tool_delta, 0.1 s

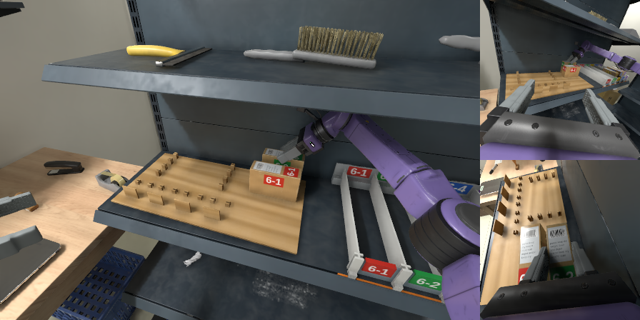R 140 377 583, -67 71 22, 31 0 95, 45. L -366 294 254, 74 9 67, 67 0 -74, 94. Base. Head 0 34. Camera 1396, 0 57 82, 100 0 0

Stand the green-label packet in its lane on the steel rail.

R504500497500500500497 B500500500
